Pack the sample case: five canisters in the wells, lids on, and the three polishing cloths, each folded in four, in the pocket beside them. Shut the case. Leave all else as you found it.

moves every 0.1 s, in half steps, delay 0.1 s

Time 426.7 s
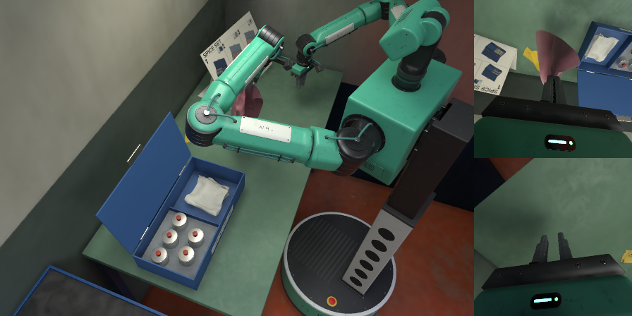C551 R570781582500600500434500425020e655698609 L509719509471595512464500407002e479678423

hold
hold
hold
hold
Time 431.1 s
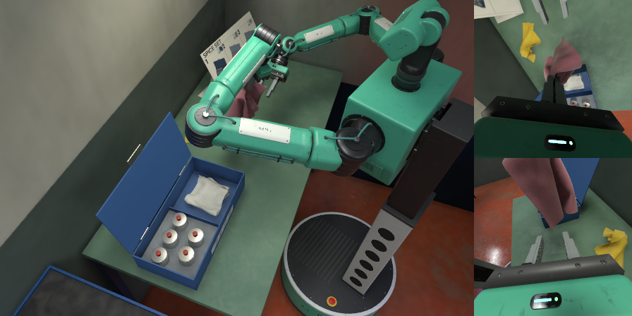C551 R523747529455547425414500552038e636713605 L509719509476597510553521418002e479679423

R503498498
hold
hold
hold
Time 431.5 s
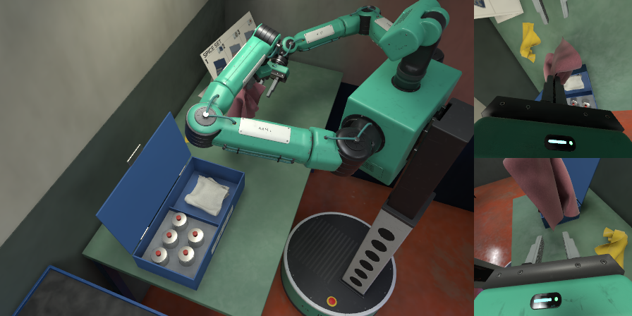C551 R523747529455548425414500552038e636713605 L509719509476597510553521418002e479679423

hold
hold
hold
R500500493498506501500
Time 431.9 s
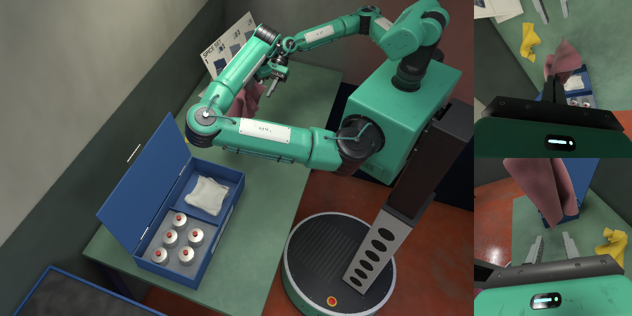C551 R523747529455548425414500552038e636713605 L509719509476597510553521418002e479679423

R497500485497510502500
R494500477497516502500
R489500471497520502500
R488502469498522504500
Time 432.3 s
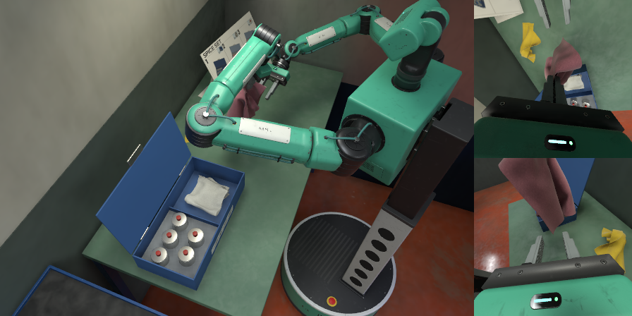C551 R522747526447545428420500559038e636713605 L509719509476597509553521418002e479679423

R489502471498520504500
R491502477497512502500
R489506481
R488508484500502500500
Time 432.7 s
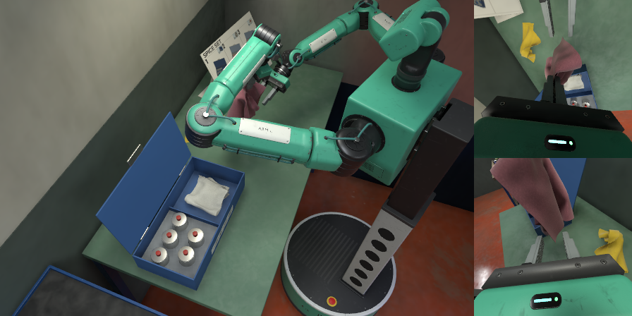C551 R519748520438542434427500568038e632707605 L509719509476597510553521418002e479679423

R488508484
R488508484
R488508484
R491506487
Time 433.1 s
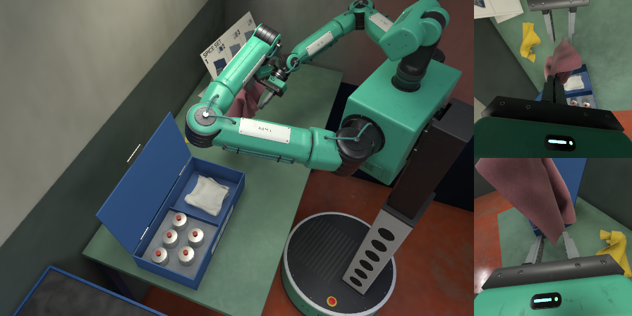C551 R516750517438543434427500569038e627706604 L509719509476597510553521418002e479679423

R496502491
R499500496
hold
hold
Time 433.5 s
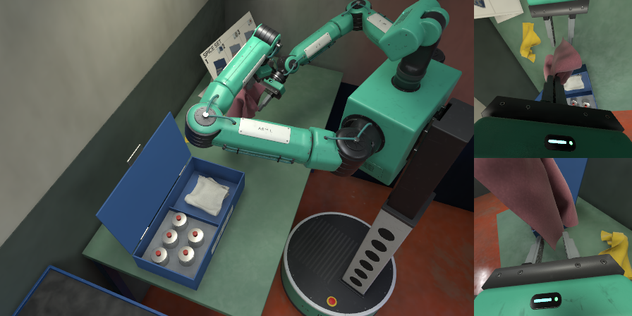C551 R515751516438543434427500569038e625706603 L509719509476597510553521418002e479679423

hold
hold
hold
R503498498500500500491
hold
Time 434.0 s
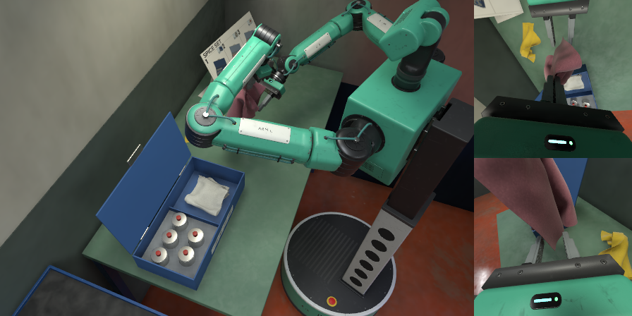C551 R515751516438543434427500569038e625706603 L509719509476597510553521418002e479679423

R502498499500500500491
hold
R503498498500500500491
hold
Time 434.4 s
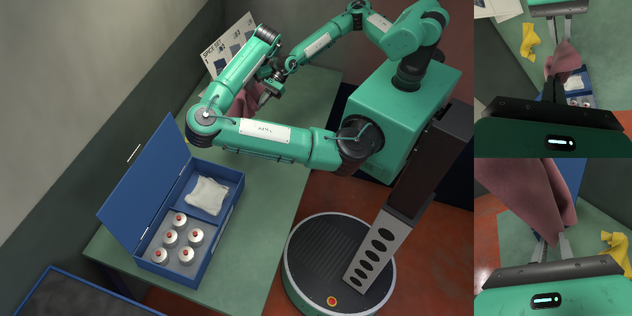C551 R515751516438543434427500569023e625706603 L509719509476597510553521418002e479679423

R502498499500500500494
hold
R502498496500500500497
R502498496
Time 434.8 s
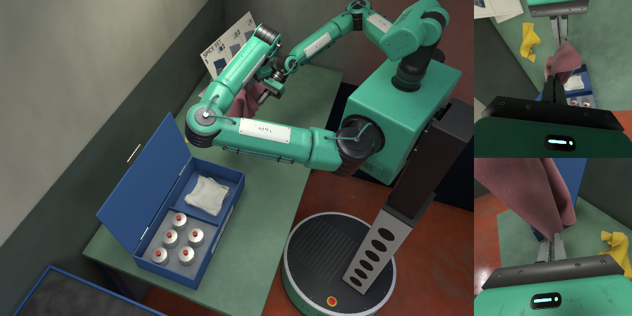C551 R515751516438543434427500568002e625706603 L509719509476597510553521418002e479679423

R503498498501500502497
hold
hold
R502498499
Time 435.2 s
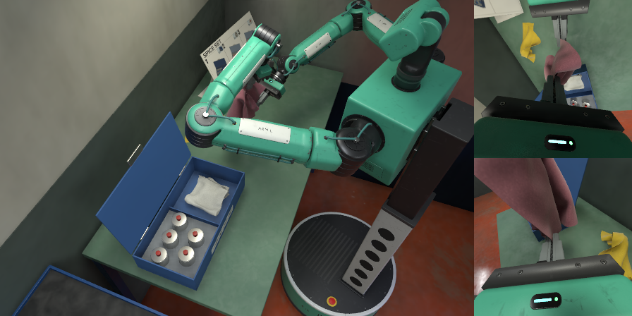C551 R515751516438543434427500568002e625706603 L509719509476597510553521418002e479679423

hold
hold
hold
hold
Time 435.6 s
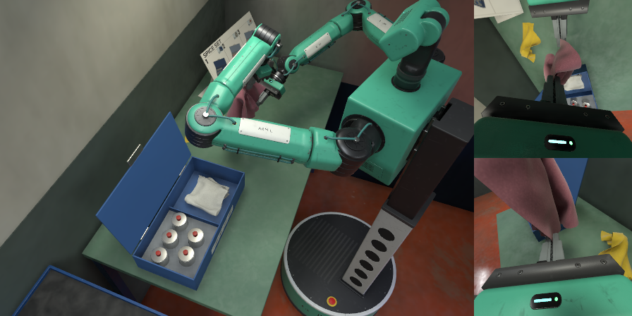C551 R515751516438543434427500568002e625706603 L509719509476597510553521418002e479679423

hold
R506492501502498499500 L502500496500498497500
R509484506503496498500 L501504494504494492500
R513474511507494495500 L500508493507492485500
R514466512508492494500 L500510490507490483500
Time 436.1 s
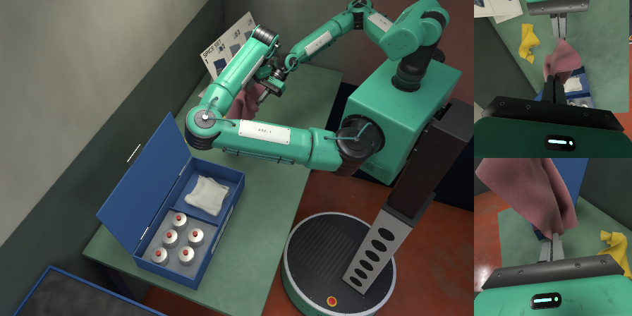C551 R516749517440545434426500567002e626705603 L509720509480597511556521420002e479680422

R515462514510490493500e508474504 L499512488508488480500
R516464516510490493500e508474504 L498512487508488480500
R514464517508490494500e507478503 L497512490508488480500
R516464518508490494500e507482503 L499512491509488479500
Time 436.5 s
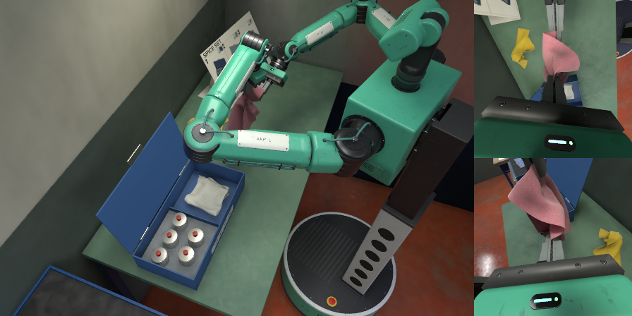C551 R518742520447552433421499562002e628699604 L508723506493599515565516426002e478685415

R517462517510490493500 L500510490509488479500
R517464517510490493500 L499512488508490480500
R516464516510490493500 L499512488508490480500
R516466516510490493500 L499510491508488480500
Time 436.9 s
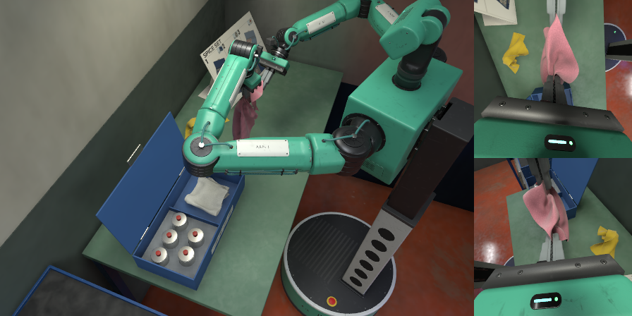C551 R522734525454559434417499556002e630693605 L507726505507597521573509432002e478690407

R514464517508492494500 L499512491508488480500
R516464518508492494500 L499510491509488481540
R515472514508492494500 L499508491507490485540
R511478509504494495500 L500504493505494489536
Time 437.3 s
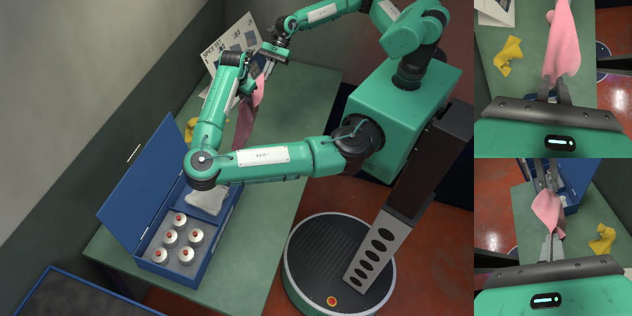C551 R524727529461566435414499551002e631688605 L506728503519594529580502440025e478695399

R505484504
R503486500502498499500 L502498499
R504484499504498499500 L503498498
R506480501506498498500 L503498493
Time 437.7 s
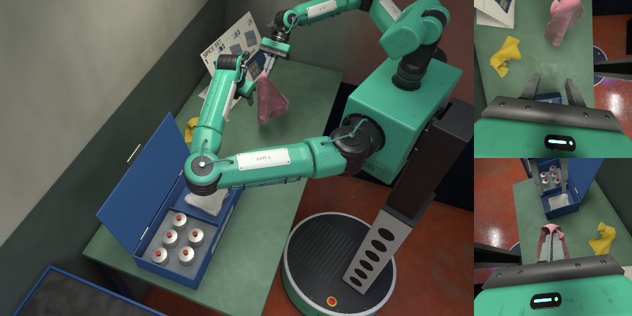C551 R525724529464568436413500548002e630686604 L506729502522593530581500441050e479696396

R507470500511496495500 L501502487503498498500
R507460500515492494500 L502506482509494496500
R507456500517492493500 L502512472513492494500
R510458500517492490500e484450482 L501516463516490491500
